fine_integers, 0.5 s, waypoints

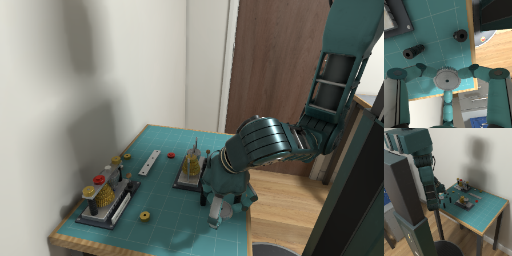R 278 136 53, 0 0 -100, -72 70 0, 45, tips 0 -32 138, 25 15 136, -27 16 136. Base. Camera 287 497 461, 16 -87 -47, -98 -20 3
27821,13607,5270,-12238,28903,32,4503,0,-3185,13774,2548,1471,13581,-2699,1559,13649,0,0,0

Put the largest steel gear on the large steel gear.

35669,-1562,11296,-7235,30606,-39,3031,0,-2062,13303,1023,572,12645,-1129,634,12799,7,0,-3
